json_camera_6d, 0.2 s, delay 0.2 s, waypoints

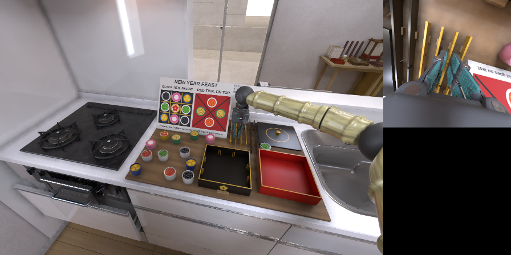R 247 32 942, 0 79 61, -97 -14 17, 14. Base. Camera 653, 0 -79 -61
{"arm": {"position": [0.247, 0.032, 0.942], "rotation": [-0.224, 0.595, -0.772, -0.974, -0.141, 0.175], "gripper": 0.014}, "base": [0.000, 0.000, 0.000]}

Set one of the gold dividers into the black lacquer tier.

{"arm": {"position": [0.248, 0.040, 0.948], "rotation": [-0.212, 0.596, -0.775, -0.977, -0.129, 0.168], "gripper": 0.014}, "base": [0.000, 0.000, 0.000]}
